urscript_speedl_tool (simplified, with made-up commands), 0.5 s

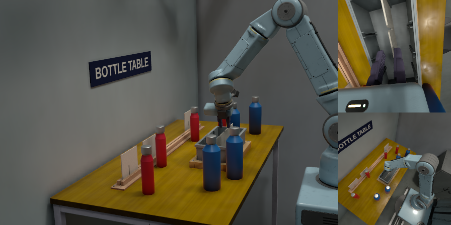R 207 390 1509, 16 90 39, 92 1 -39, 19. Base. Camera 515, -1 22 98, 100 4 0

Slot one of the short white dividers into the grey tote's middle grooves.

speedl(in_tool([-0.049, -0.147, -0.155, 0.00, -0.07, 0.00]), a=5)
rq_move(188)
set_base([0.000, 0.000, 0.000])
